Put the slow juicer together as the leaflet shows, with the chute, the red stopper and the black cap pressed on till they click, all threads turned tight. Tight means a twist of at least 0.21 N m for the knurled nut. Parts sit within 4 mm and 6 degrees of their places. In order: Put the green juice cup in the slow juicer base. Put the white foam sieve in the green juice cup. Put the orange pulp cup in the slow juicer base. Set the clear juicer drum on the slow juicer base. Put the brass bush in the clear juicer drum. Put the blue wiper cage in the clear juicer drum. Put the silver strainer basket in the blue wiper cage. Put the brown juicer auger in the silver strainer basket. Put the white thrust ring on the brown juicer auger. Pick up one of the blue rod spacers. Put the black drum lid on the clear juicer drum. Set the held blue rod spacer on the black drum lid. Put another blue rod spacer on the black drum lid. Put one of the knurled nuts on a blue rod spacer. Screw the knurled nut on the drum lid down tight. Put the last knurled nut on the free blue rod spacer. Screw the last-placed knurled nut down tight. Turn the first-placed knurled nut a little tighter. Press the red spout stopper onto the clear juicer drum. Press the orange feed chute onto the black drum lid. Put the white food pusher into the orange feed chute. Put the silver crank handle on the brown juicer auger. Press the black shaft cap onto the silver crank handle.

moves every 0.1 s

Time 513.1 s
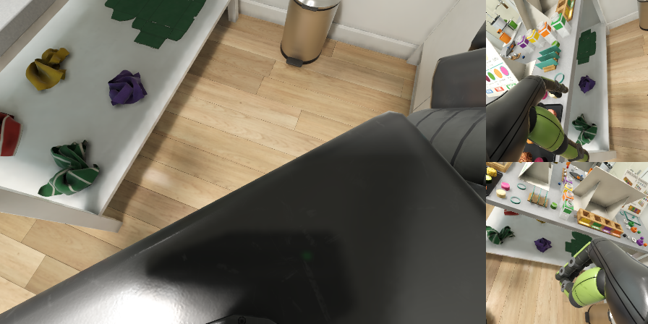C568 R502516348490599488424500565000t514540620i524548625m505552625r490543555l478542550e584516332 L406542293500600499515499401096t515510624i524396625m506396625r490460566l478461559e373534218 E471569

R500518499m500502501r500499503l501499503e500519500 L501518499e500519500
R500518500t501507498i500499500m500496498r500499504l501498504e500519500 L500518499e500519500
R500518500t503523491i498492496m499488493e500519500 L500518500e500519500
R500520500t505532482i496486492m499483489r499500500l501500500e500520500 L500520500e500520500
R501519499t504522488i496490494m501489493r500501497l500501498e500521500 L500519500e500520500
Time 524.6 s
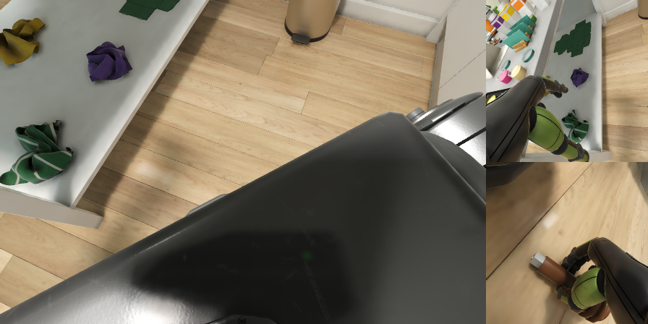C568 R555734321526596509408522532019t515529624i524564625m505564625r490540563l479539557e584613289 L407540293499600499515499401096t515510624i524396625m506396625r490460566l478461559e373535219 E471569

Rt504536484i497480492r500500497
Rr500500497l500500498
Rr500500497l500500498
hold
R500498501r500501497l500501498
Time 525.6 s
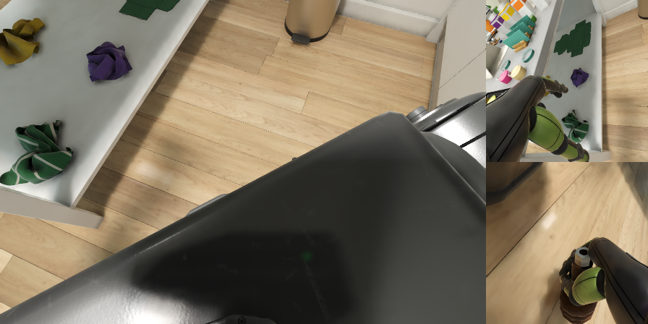C568 R555723321526596510408522532000t516547618i522555622m506550619r490542556l478541552e593604297 L407540293499600499515499401096t515510624i524396625m506396625r490460566l478461559e372535219 E471569

R501478500i499487495r500502499e513481515
R500487500t503521489i499486495m499492497e507489508
Rt502521488i498484494m498490496e502497503
Rt502522488i497483493
Rt503523488i496483493m500490495
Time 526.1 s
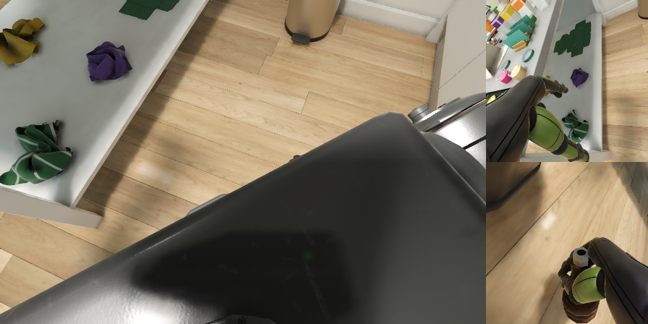C568 R555719321526596509408522532000t516548619i521554624m503548621r490543555l478542551e596599301 L406540293499600499515499401096t515510624i524396625m506396625r490460566l478461559e373535219 E471569

R500499500500501500500t503523487
R500499500500504500500t504524486i499481491
R499500501500507500500t503525485i499480491m498490494
R498501501500509500500
R498501502501510500500m498490494
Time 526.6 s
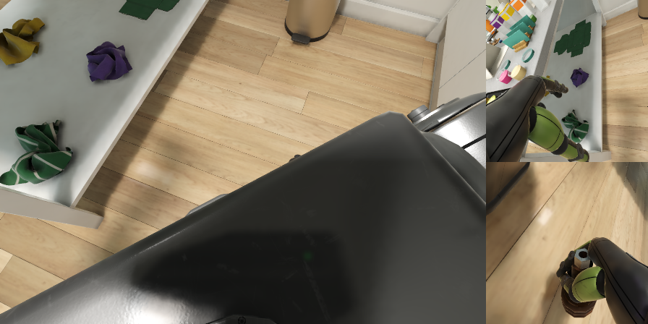C568 R555719321527596506412522542000t518549619i525553624m506548621r490544555l478542551e596600300 L407540293499600499515499401096t515510624i524396625m506396625r490460566l478461559e373535219 E471569

R499500502501510500500i494483492m498489494
R499500501500510500500t502525485i494483492
R498500501500510500500i493485493m499488493
R498500501500509500500t502525486
R499500502500509500500i494484492
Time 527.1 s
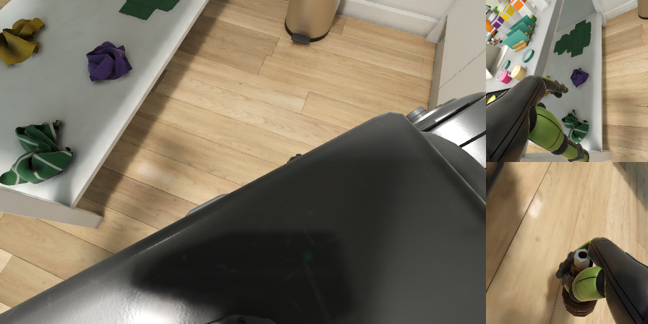C568 R554720322527596501421521557000t517550619i525551624m505548622r490544555l478542551e595602297 L407540293499600499515499401096t515510624i524396625m506396625r490460566l478461559e373535219 E471569

R499501502500510500500m499488493
R499501501500510500500t504525485i494484492
R499500501501510500500m499487492e498503498
R499500501501510500500t504525484i494482491
R498500502500509500500
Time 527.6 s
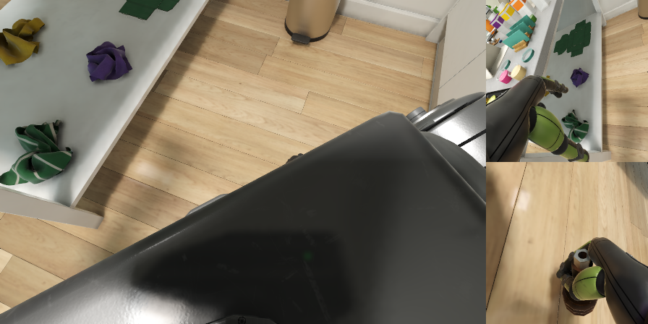C568 R553721322526596496433521571000t517550620i524551625m506547622r490544555l478542551e594604296 L406540293499600499515499401096t515510624i524396625m506396625r490460566l478461559e373535219 E471569

R499500502500509500500
R499500502500510500500
R499501501500510500500
R499501502500509500500i494482491
R499501500500510500500t504526484
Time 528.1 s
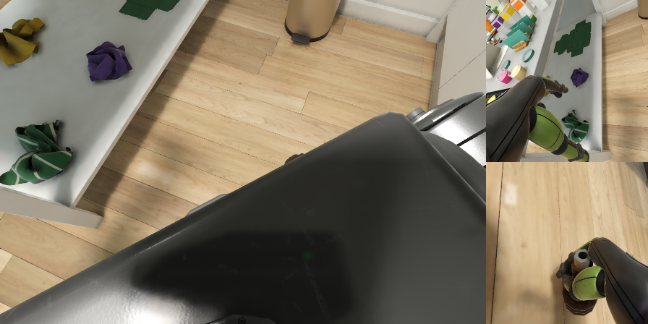C568 R553721323524597491447521582000t517550620i524551625m506547622r490544555l478542551e593605294 L407540293499600499515499401096t515510624i524396625m506396625r490460566l478461559e373535219 E471569

R499500501500510500500
R499500501500509500500m499488493
R499500502500510500500
R498500501500510500500i495480490
R499500501500510500500t505526483m499487492
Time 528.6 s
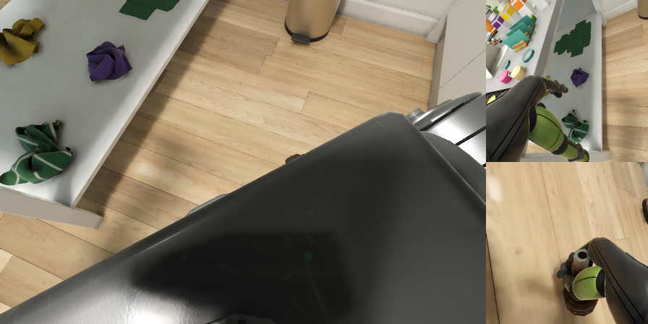C568 R552722323522597487463521591000t516550620i523552625m505548622r490544555l478542551e591608292 L407540293499600499515499401096t515510624i524396625m506396625r490460566l478461559e373535219 E471569

R499500502500509500500
R499501502500509499500
R499501501500510500500m499488493
R499500501501510500500
R500500501500510500500
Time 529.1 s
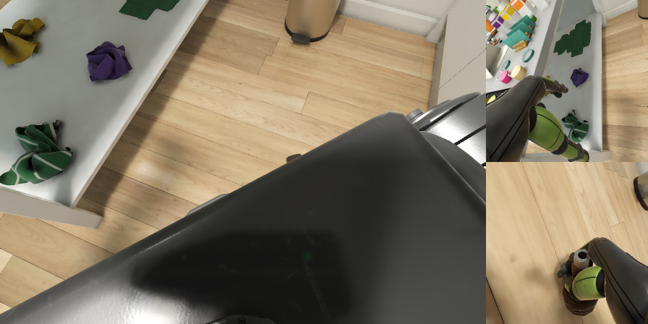C568 R551723324519597484480520596000t516550620i523553625m506547622r490544555l478542551e589610290 L407540293499600499515499401096t515510624i524396625m506396625r490460566l478461559e373535219 E471569

R499501501500510500500
R499501502500509500500e495503501
R499501501500509499500
R499502502500508500500t505527483
R499505500500506500500
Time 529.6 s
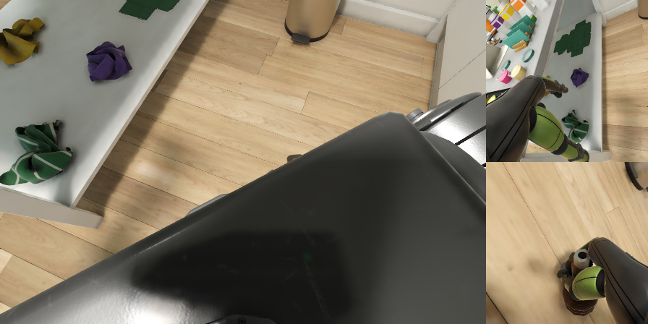C568 R551724324515597481496520598000t516550620i523553625m506547622r490544555l478542551e586612289 L407540293499600499515499401096t515510624i524396625m506396625r490460566l478461559e373535219 E471569

R500506501
R500506501
R500503500
Rt505527482
hold
hold
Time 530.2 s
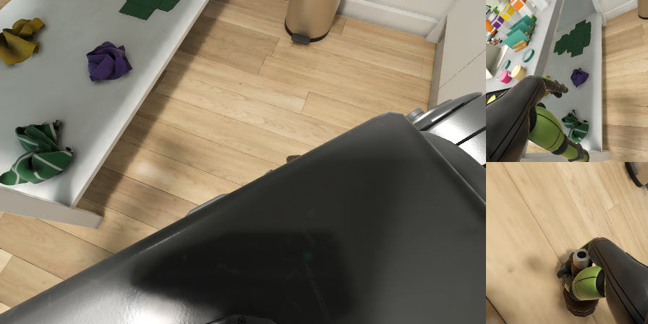C568 R551726325516597481498520598000t516550620i523553625m505547622r490544555l478542551e584613289 L407540293499600499515499401096t515510624i524396625m506396625r490460566l478461559e373535219 E471569

R501498499501500504500
R501495498502500507500
R501494497502500509500
R501494497502500509500
R504494497502500509500
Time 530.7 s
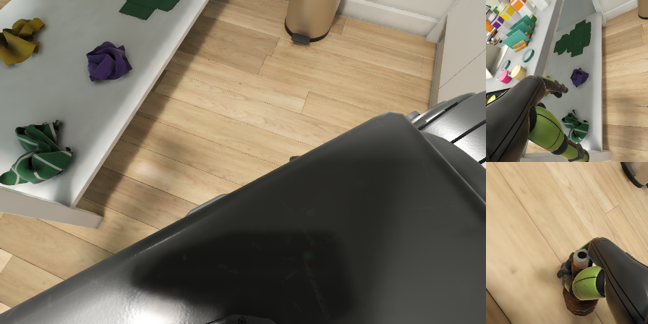C568 R551724324502599484495516599000t516550620i523553625m506547622r490544555l478542551e589611286 L406540293499600499515499401096t515510624i524396625m506396625r490460566l478461559e373535219 E471569

R503495497502500509500
R503495497501500509500
R503495497502500509500t505528482
R503496497502500509500
R503497496502500509500
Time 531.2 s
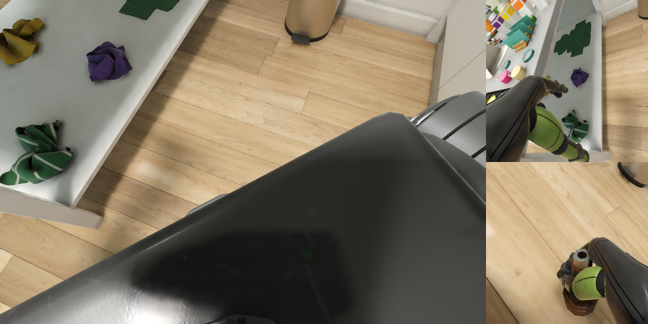C568 R552722322485598487493512599000t516550620i523553625m506547622r490544555l478542551e594609280 L406540293499600499515499401096t515510624i524396625m506396625r490460566l478461559e373535219 E471569

R503496498502500509500
R503496497502500509500
R503496497502500509500i496478489
R504497496502500509500m499489494
R504498497502500509500t505528481
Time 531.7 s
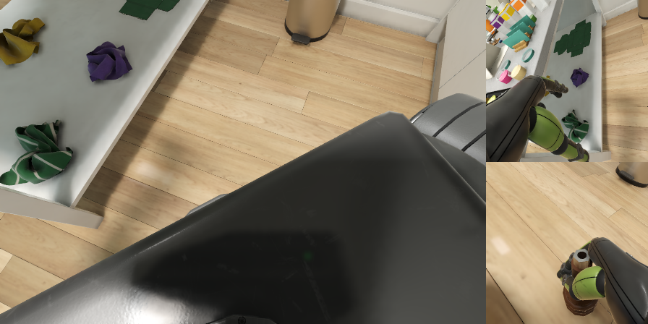C568 R552720321469595489491508599000t516550620i523553625m506547622r490544555l478542551e591612265 L406540293499600499515499401096t515510624i524396625m506396625r490460566l478461559e372535219 E471569

R505499496502500509500
R504498497502501509500
R504498497502501509500m499490494
R504498498502500509500
R504499497502500509500
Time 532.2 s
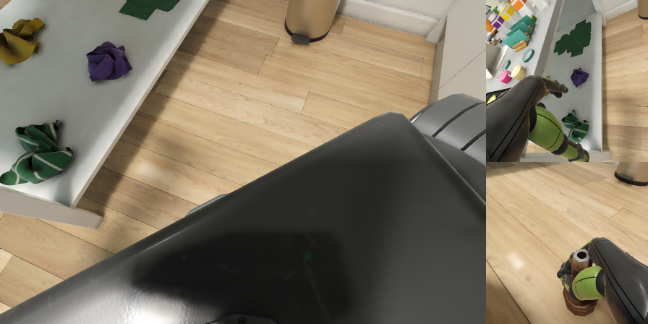C568 R554719318452587492490503599000t516550620i523553625m505547622r490544555l478542551e582616257 L406540293499600499515499401096t515510624i524396625m506396625r490460566l478461559e373535219 E471569

R504500497502500508500m499489493
R503501497502500508500i496478489
R504501498501500508500
R503501498501500508500m499490494
R502501498
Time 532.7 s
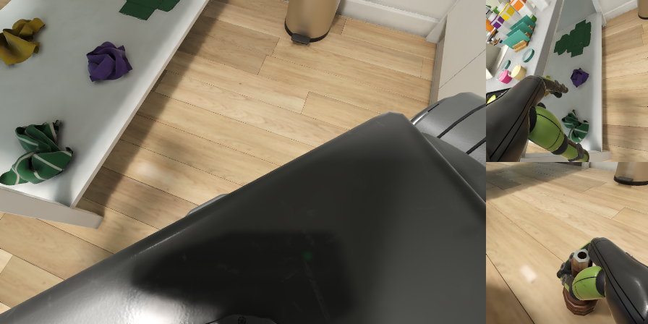C568 R556719317439579495490498600000t516550620i523553625m506547622r490544555l478542551e578619261 L406540293499600499515499401096t515510624i524396625m506396625r490460566l478461559e373535219 E471569

R500501499
Rm499489494
Rt505529481
Rt504522486i496483492m499492495
Rt501508496i499494498m500497498
R499501500500500501500t499499500i499501500m499501500
Rt498497500i497504500m499503500
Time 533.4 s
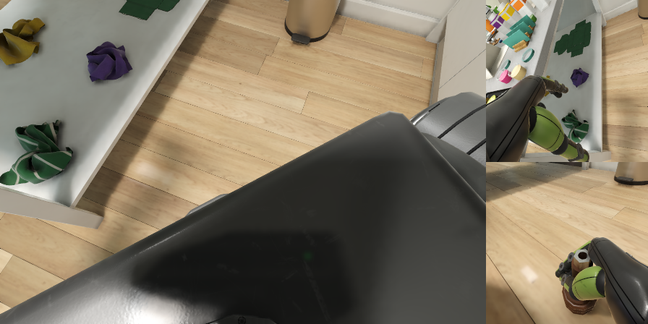C568 R556720317439579495490498599000t518550620i525554626m506547622r490544555l478542551e577619263 L406540293499600499515499401096t515510624i524396625m506396625r490460566l478461559e373535219 E471569

Rt499495500i498505499m500505500
Rt498476503i499516499m500520501r500498505l500498504
Rt498462505i499524500m501536502r500498504l500499503
Rt498470504m500529502r500498506l501498505
Rt499485501i500510500m500514501r500499503l501500503
